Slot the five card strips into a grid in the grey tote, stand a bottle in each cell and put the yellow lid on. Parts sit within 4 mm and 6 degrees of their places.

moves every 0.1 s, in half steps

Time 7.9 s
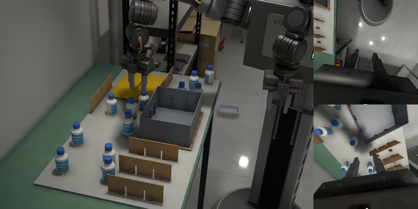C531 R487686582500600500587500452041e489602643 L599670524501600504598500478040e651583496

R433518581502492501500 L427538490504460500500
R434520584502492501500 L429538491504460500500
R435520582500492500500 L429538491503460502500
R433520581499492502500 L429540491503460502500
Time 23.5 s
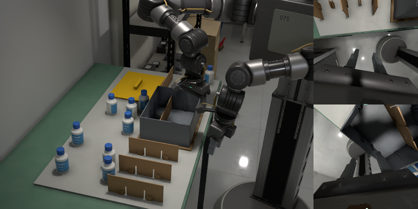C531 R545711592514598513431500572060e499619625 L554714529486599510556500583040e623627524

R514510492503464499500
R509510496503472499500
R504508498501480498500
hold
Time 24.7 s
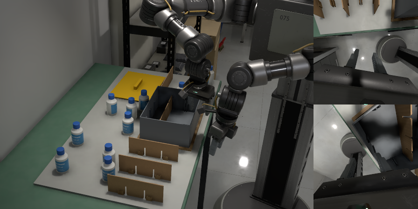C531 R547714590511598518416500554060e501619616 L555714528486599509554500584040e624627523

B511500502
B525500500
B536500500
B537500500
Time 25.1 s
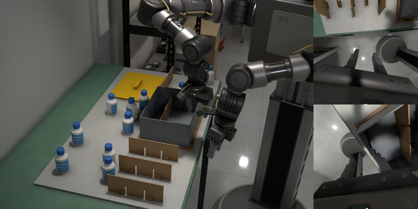C531 R543713583511598517416500554060e496619608 L551713521485599509554501584040e620627516

B526500500
B512500498
B502500494
B499500486
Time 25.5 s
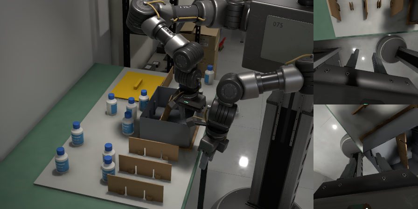C531 R538714575512598519416500555060e493619604 L545715513486599510554499584040e616626510

B499500477
B499500469
R492504493 L492506493 B500500462
B501500454
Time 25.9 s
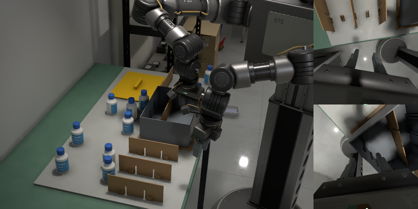C531 R538713586512598516420500560060e492619616 L541712524486599510560501580040e607627513

B501500446
R503498506 B500500440
L505492512 B499500434
B499500428
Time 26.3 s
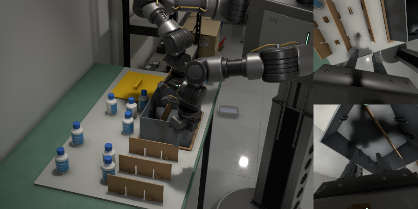C531 R532713605515598514432500574060e493619642 L524713543489599513574500568040e590627521

B500500424
L498504496 B501500420
L498502499 B501500417
R501500503 B500500415
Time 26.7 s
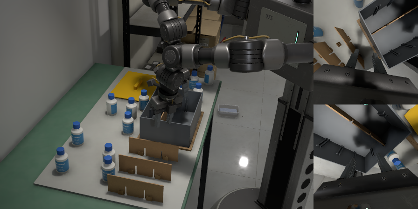C531 R531714626518598511448500585060e502619675 L511714567491599515585500552040e568627536

B499500413
B499500412
B500500411
B501500413
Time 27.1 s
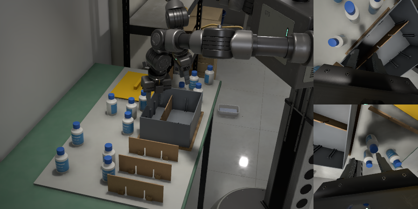C531 R538714658520598505474500597060e521619709 L502713607496599516597500526040e550627558

B500500416
B500500418
B500500422
B500500426
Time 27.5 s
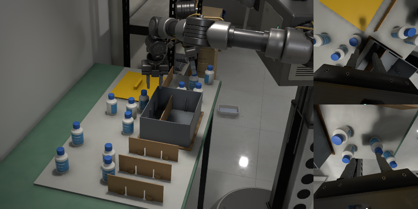C531 R549714682521598500497500600060e545619735 L503714641500599517600500503040e538627582

B500500430
L499500497 B500500435
L499500497 B500500442
R499498497 B500500448
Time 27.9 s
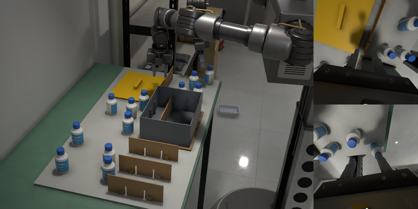C531 R563714699521598497516500599060e569619752 L509714667503599517599500484040e533627602

B500500457
B500500464
L498500496 B500500471
B500500480
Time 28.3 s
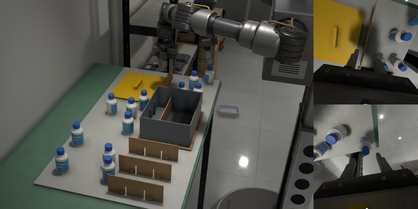C531 R571713707520598494526500597060e583619759 L515714681504599516597500474040e532627615

R498500499 L499500497 B500500489
R498500496 L499500497
R498500496
hold
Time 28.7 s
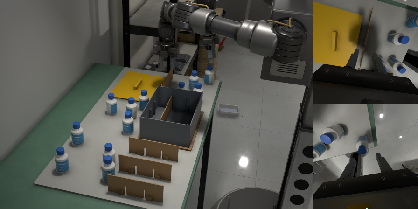C531 R573713708520598494529500596060e586619760 L516714684505599516596500471040e531627616

hold
R502500501
hold
hold
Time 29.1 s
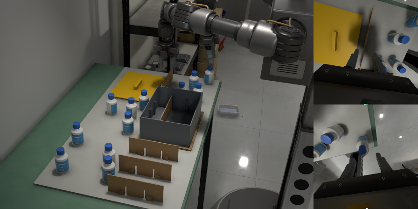C531 R573714709520598494529500596060e586619760 L516714684505599516596500471040e531627616

hold
hold
hold
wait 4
L501498503505500499500
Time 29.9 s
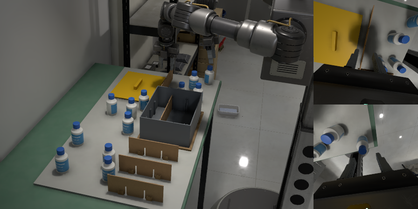C531 R573714708520598494529500596060e586619760 L516714684505599516596500471040e531627616

L502498508511500497500
L501498514516498496500
L503498518520498493500
L503498518520498493500
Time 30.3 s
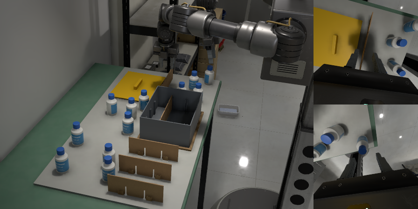C531 R573714708520598494529500596060e586619760 L517713687507596526596500472040e528629612

L502498513516498496500
hold
hold
hold
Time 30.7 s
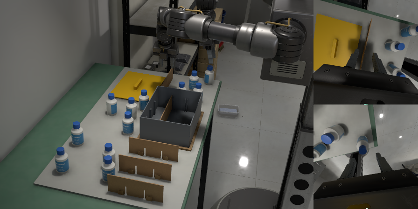C531 R573714708520598494529500596060e586619760 L517713688509594533596500473040e526630608

L501512498500500500485
L499528497
L499550497501500498500
L499564497
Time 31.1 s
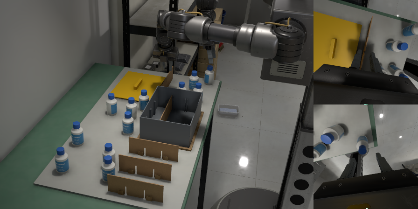C531 R573714708520598494529500596060e586619760 L517718688509594533596500473025e526634608

L501564498
L501554498
L500538500
L500526500
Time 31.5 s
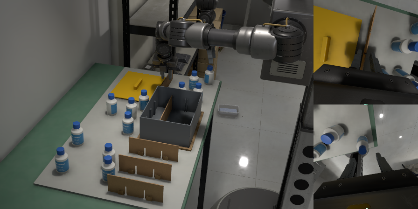C531 R573714708520598494529500596060e586619760 L517728688510594533596499473025e528641609

L500516500
L498510499500500500475
hold
L500502500
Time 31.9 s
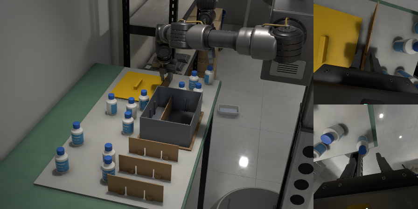C531 R573714708520598494529500596060e586619760 L517731688510594533596499473025e528643610

L503502499
hold
hold
hold
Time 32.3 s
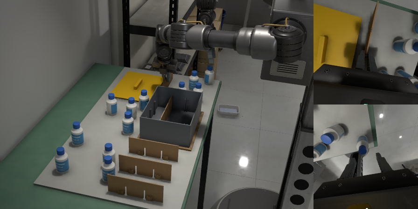C531 R573714708520598494529500596060e586619760 L517732688510594533596499473003e528643610

hold
hold
hold
L500486500
L500468500
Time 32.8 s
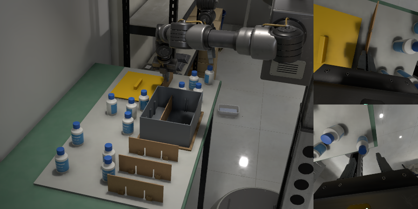C531 R573714708520598494529500596060e586619760 L517730688510594533596499473002e528643610

L498442499
L500422496
L503404488
L505394475
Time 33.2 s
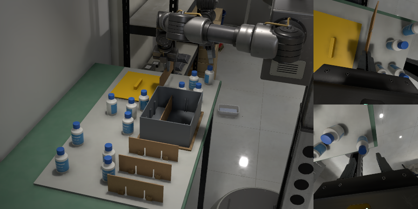C531 R573714708520598494529500596060e586619760 L517714686509594533596500473002e525633606

L508392456500500500500
L511400434
L514420413
L516440398
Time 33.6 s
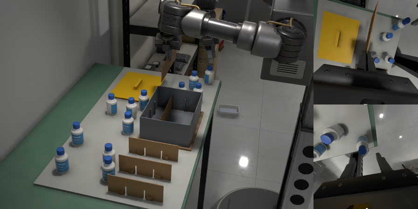C531 R573714708520598494529500596060e586619760 L519696673509594533596501473002e519620592

L519462388
L519476381
L520490379
L520498379
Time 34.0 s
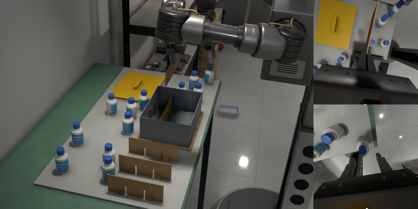C531 R573714708520598494529500596060e586619760 L523691650509594534596501473002e515617569

L520502379498500499500
L521504378
L521508378
L522514380
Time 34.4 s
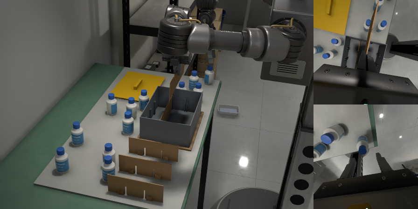C531 R573714708520598494529500596060e586619760 L526692629509594533596501473002e516618545

L519524388
L517532401e529516403
L512536433e521520433
L508534463e511520465
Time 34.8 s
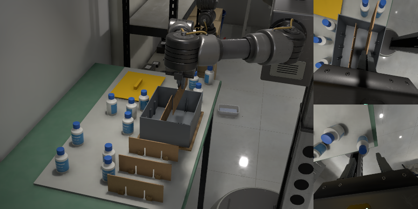C531 R573713708520598494529500596060e586619760 L529698609509594533596500473002e522621527

L504524486
hold
hold
hold
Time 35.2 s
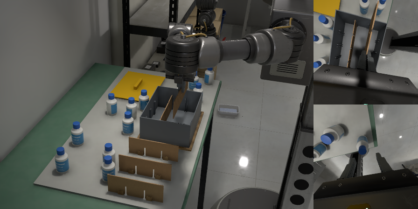C531 R573714708520598494529500596060e586619760 L530700608509594533596500473002e522623525

hold
L499502497496498502500
L499506497492498505500
L499512497494498503500
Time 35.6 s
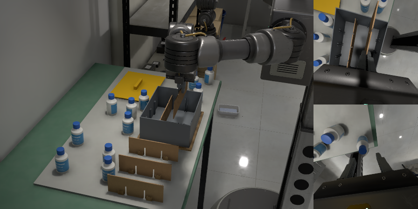C531 R573713708520598494529500596060e586619760 L530701607507595530596501474002e521623526

L500514500
L501512503
L503510506
L501512505
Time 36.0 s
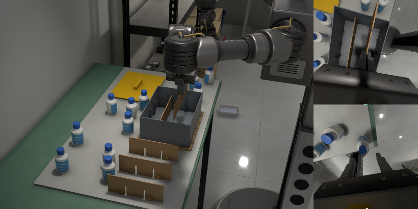C531 R573713708520598494529500596060e586619760 L530704608507595530597501474002e521624528

L501514503
L500520500503500499500
L500528496505500499500
L500542493506500497500
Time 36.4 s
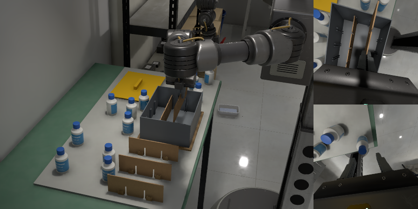C531 R573714708520598494529500596060e586619760 L530708608508594532597501474002e521628527

L499554495505500499500
L499564497
L500568500
L500568500
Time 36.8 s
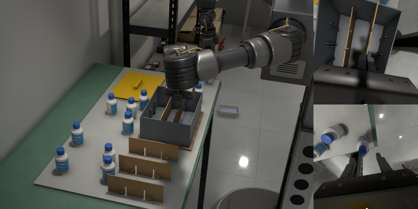C531 R573713708520598494529500596060e586619760 L529719607509594533597500474002e522637526

L500560500
L500546500e501526505
L500532500
L500518500
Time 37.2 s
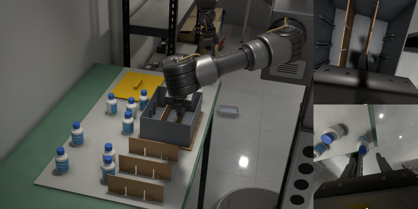C531 R573713708520598494529500596060e586619760 L529730607509594533597500474002e522643527

L501510498500500500515
L500504500
L500504500
hold
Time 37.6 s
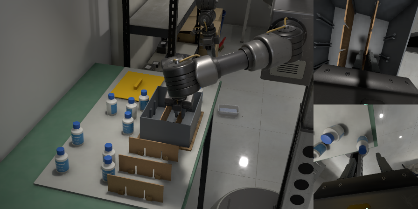C531 R573714708520598494529500596060e586619760 L529731607509594533597501474017e522644527

hold
hold
hold
hold
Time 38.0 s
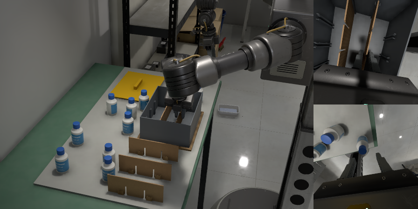C531 R573714708520598494529500596060e586619760 L529731607509594533597500474017e522644527

hold
L500484500
L501464498
L496436491500498500500
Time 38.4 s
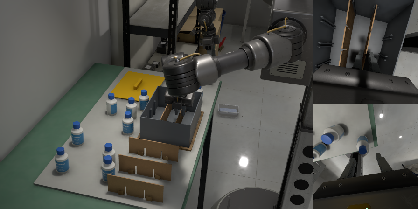C531 R573714708520598494529500596060e586619760 L529727607508594534597501474017e522642526

L492418479500494500523
L479418453497484501500
L469436423493472500500
L461458409491464499500e536458431
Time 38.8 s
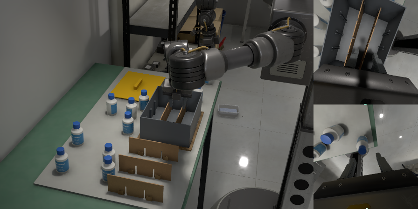C531 R573714708520598494529500596060e586619760 L525712597504595532599501487040e526632517

L462476408491460499500
L461488409490460501500
L462494410490460501500
L462496408489460498500
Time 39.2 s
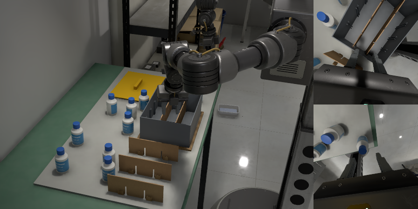C531 R573714708520598494529500596060e586619760 L517710579495596526599501515040e534628505

L462498408490460497500
L463500406490460497500
L463500406490460497500
L463500409490460497500
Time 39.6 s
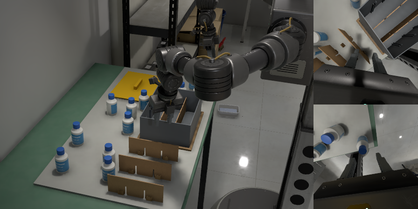C531 R573713708520598494529500596060e586619760 L510710562492598519592500538040e541628496

L463500409490460497500e528492472
L463500409490458497500e525492473
L465500410493460496500e524494479
L466500408492460493500
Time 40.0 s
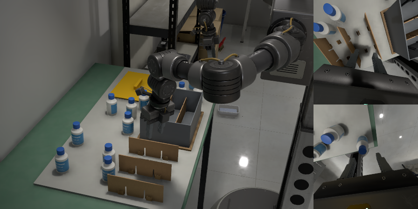C531 R573714708520598494529500596060e586619760 L502710542491599511576500565040e546627491

L465502405492460493500
L463500409492458493500
Re500500500 L465502410494460494500e504490498
L465504410494460494500e499484502
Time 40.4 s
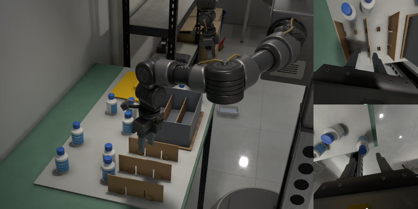C531 R573713708520598494529500596060e586619760 L495710523494600505555499583040e548626489

L468506409494460494500e493486508
L469508414495462492500e484488516
L471512423495464492500e481496517
L477514445496472495500
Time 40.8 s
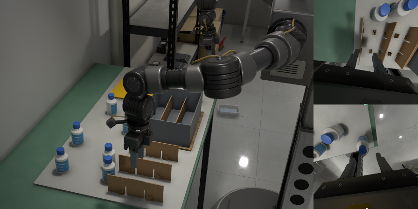C531 R573714708520598494529500596060e586619760 L489712507499600501532499595040e546624492

L487518467498482496500
L495510485498492499500
L500504493
hold
